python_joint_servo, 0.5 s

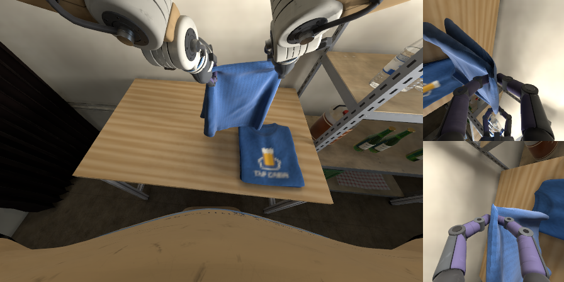R joints 133 3 -127 104 -76 -12 8, 535 -221 400, 72 -35 -60, -66 -10 -74, 2, tips 0 -11 144, 0 7 144. L joints 130 1 -113 106 -53 -20 15, 498 -9 401, 73 -29 -61, 66 10 74, 2, tips 0 11 144, 0 -8 143. Torso joints 590. Base. Head 0 57. Camera 88 -2 645, 54 0 -84, 0 -100 0
right.servo_j([2.325, 0.045, -2.212, 1.810, -1.323, -0.209, 0.133])
right.gripper.move(0.002)
right.move_thumb(0.000, -0.011, 0.144)
right.move_index(0.000, 0.007, 0.144)
left.servo_j([2.265, 0.021, -1.966, 1.848, -0.931, -0.351, 0.259])
left.gripper.move(0.002)
left.move_thumb(0.000, 0.011, 0.144)
left.move_index(0.000, -0.008, 0.143)
torso.move(0.590)
base.move(0.000, 0.000, 0.000)
head.move(0.000, 1.000)

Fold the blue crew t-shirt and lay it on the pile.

right.servo_j([2.319, 0.036, -2.214, 1.791, -1.320, -0.205, 0.123])
right.gripper.move(0.000)
right.move_thumb(0.000, 0.009, 0.134)
right.move_index(0.000, -0.020, 0.127)
left.servo_j([2.256, 0.041, -1.970, 1.853, -0.910, -0.358, 0.236])
left.gripper.move(0.000)
left.move_thumb(0.000, -0.010, 0.133)
left.move_index(0.000, 0.020, 0.126)
base.move(-0.052, -0.053, -0.206)
